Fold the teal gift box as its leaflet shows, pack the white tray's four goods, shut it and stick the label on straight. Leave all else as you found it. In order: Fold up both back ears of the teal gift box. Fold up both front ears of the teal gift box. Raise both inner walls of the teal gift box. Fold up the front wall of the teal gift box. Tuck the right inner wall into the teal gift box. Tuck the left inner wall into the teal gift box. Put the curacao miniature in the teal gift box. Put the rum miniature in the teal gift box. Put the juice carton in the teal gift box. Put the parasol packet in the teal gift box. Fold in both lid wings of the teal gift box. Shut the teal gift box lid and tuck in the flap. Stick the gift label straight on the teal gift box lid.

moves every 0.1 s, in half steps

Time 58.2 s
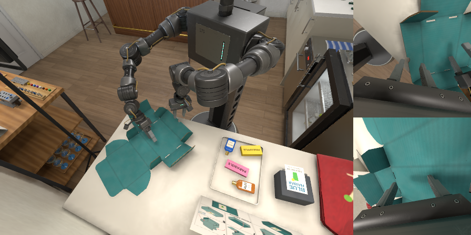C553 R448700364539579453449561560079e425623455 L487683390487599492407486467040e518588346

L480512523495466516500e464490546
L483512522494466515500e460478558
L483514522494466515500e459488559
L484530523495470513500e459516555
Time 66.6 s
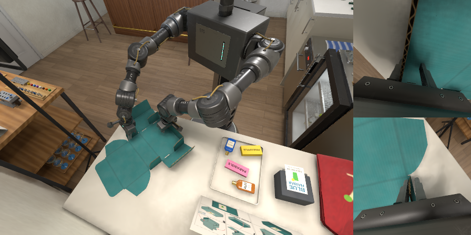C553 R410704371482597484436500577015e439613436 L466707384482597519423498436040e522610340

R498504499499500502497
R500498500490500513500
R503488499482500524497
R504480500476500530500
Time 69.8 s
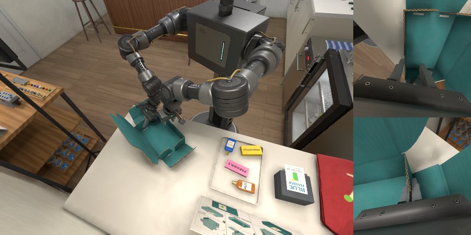C553 R431700387453579460436501577002e427608449 L474678377482597515412491454040e531587334

L523476451487536506500e537462484
L523476451486536508500
L524474449486536508500
L523474448486536508500
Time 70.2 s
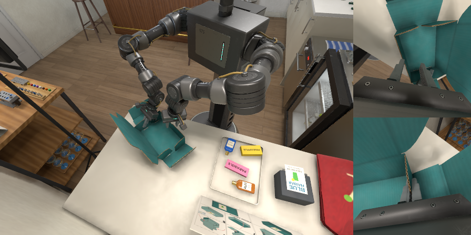C553 R431700387453579460436501577002e427609449 L479673367480597511404482480040e539580330

L523478448488534509500
L523480448488536509500
L523484448487536511500
L520490449489534512500
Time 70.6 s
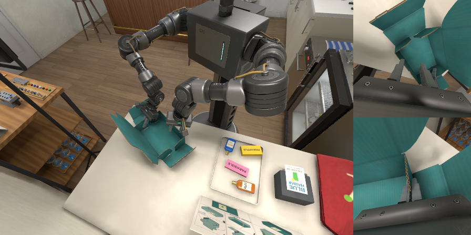C553 R431700387453579460436501577002e427609449 L484668357475596508404474506040e550577326

L520496449491534516500e563500474
L518500448493534517500
L518504448493534519500
L520510449493532519500
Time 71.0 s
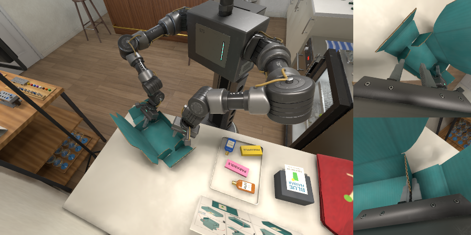C553 R431700387453579460436501577002e427608449 L487668348467594509410465527040e563578320

L520510449493532519500
L519508451493534519500
R499522502 L517508450493534519500
L518510448493532519500
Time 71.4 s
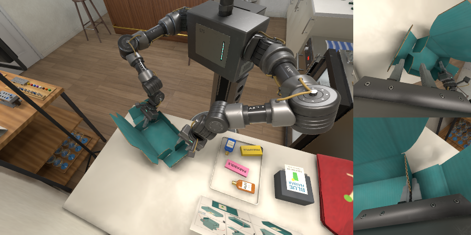C553 R431700387453579460436501577002e427608449 L492670336455588515427454551040e578584316

L521510447493532519500
L523510444493532519500e559524494
L528518435496524514500e553528496
L532524428498514508500e546534496
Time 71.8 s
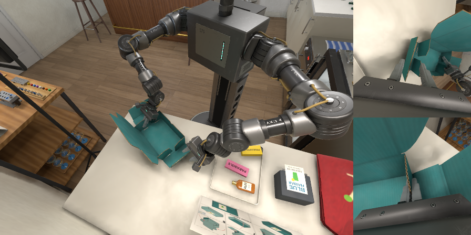C553 R431700387453579460436501577002e427609449 L498673324449583521444449565040e590590315

L522518450
L507508479499502502500
hold
hold
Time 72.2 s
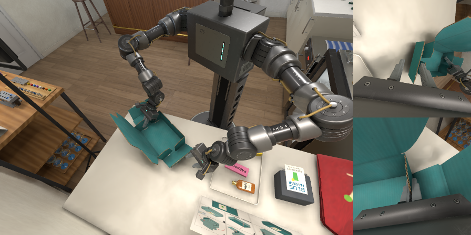C553 R431700387453579460436501577002e427609449 L500674320448583522446449566040e593593315

hold
R499522502499498506490
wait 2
R501522503498500503500
R504528505503502499500
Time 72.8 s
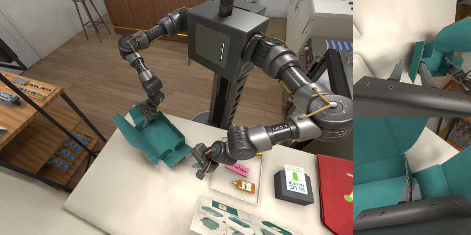C553 R431700387453579460436501577002e427609449 L500674320448583522445449566040e593593315

R508534509507506492500
R514540512512506486500
R517546514517504482500
R519550515519502479500 L498502499
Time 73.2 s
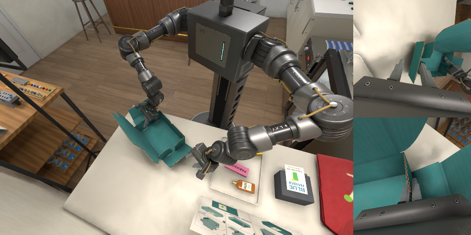C553 R432702388456583465438500579003e427609448 L500674320448583522445449566040e593593314

R519548515516500479500
R515544513512500484500
hold
hold
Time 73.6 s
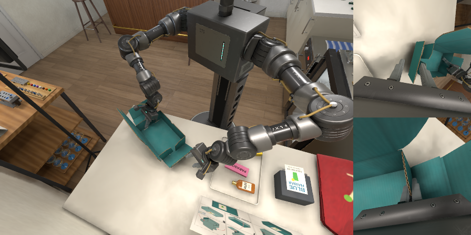C553 R434703389463588471439500579002e427609449 L500674320448583522445449566040e593593314

hold
hold
L488484516487498495490
L477466535471498490500
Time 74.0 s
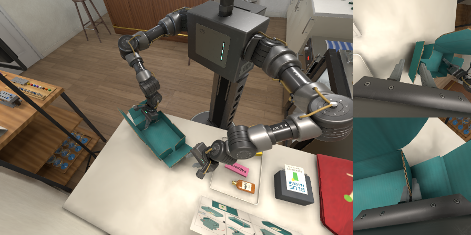C553 R434704389463588471439500579002e427609449 L500673321449584519444451567040e593592315

L467460550463500488500
L463474552461498487500
L452504555463498488500
L443530559467498490500e361474526
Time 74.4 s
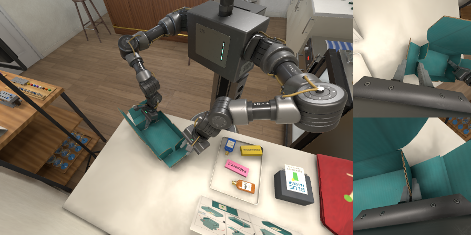C553 R434704389463588471439500579002e427609449 L493668331456590495441475576030e577582317

L435548564468498491500e339486539
L435552562468498491500
L437560549472498493500
L442568529480500495500
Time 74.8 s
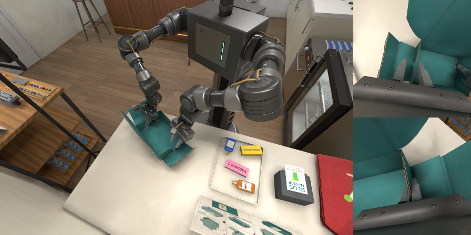C553 R434704389463588471439500579002e427609449 L480678344461589475439495579030e545582326

L452576503489500496500
L462580483
L468574475e479558504
L475560476e487546502
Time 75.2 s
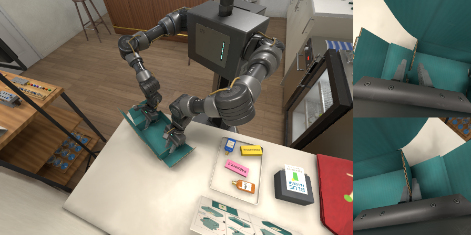C553 R434704389463589471439500579002e427609449 L472693343463588471439501579030e534594331

L483536486e492526502
hold
hold
hold
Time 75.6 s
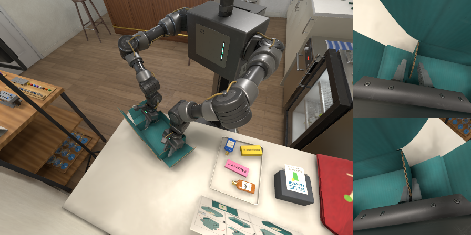C553 R434704389463589471439500579002e427609449 L470698341463588471439500579030e533597331

hold
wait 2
L498504499
hold
hold
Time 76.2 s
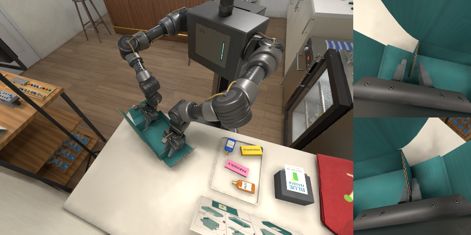C553 R434704389463589471439500579002e427609449 L470698341463588471439500579030e533597331

hold
L498502496500500500470
L498504496
hold
hold
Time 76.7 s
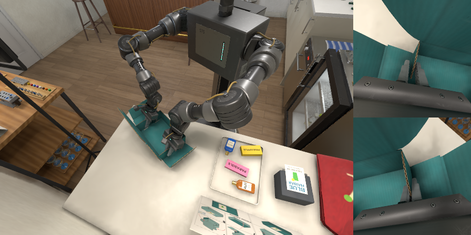C553 R434704389463589471439500579002e427609449 L470698341463588471439500579009e533598331

hold
hold
hold
R501528505503498499510
R501526503
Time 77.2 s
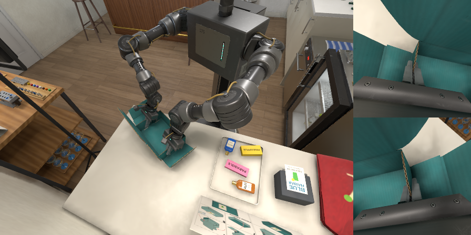C553 R434704389463589472439500579002e427609449 L470698341462588471439500579002e534598331

hold
R499520502 L499502497499498502500
R500518504498500503500 L502508501493498508500e505520496
L503512502490498513500e511538488
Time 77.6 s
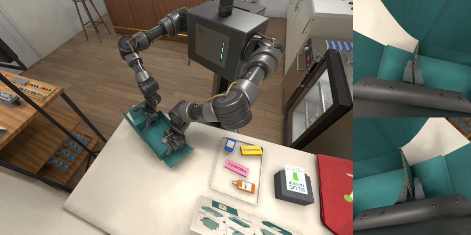C553 R434705389466590473439500579012e427609449 L470698341461587470439500579002e534599330

L505518503488500514500e512544491
L505520503489500515500e509534496
L505524503490500513500
R497518501 L505526503492500509500
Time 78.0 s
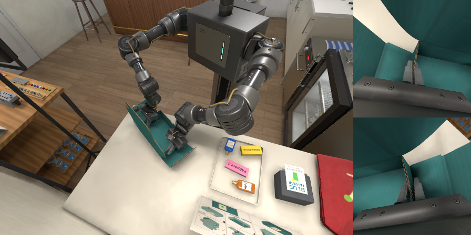C553 R435705390466590473439500579012e427609449 L471700342451579462439500579002e536605329

hold
hold
R496518500
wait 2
R494512499 L502526501
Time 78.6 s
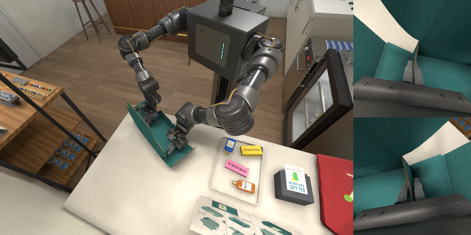C553 R435705390466590473439500579012e427609449 L471700342451578462439500579002e536605329

R495504497 L502528501
R495488497 L502530501
R498470499 L503532502
R506444506
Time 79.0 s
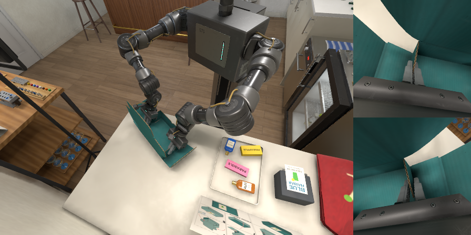C553 R435700390464589472438500579012e426607449 L471700342451578462439500579002e536605329

R511426513
R512416519499500497500
R507418520497500494500e483430534
R495426529491498483500
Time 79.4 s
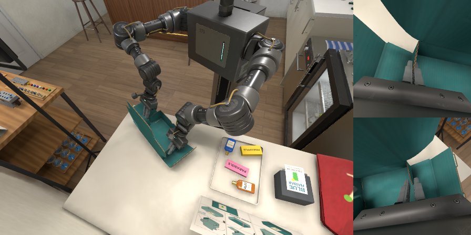C553 R437683395467589470438504578012e424595453 L471700342451578462439500579002e536606329

R482436536485498473500
R472444541482498467500
R468450544482498467500 L502532501
R462470550484496468500
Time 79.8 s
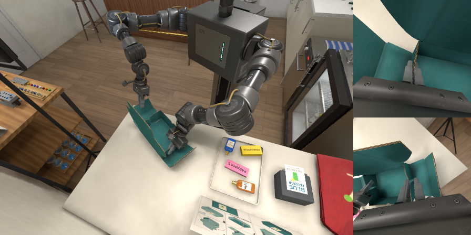C553 R433671404487590458440526576012e412590478 L471700342451578462439500579002e536606328

R454492559485496470500
R446512566485496473500
R444522569485496478500e490538637
R444528569487496479500e501538627
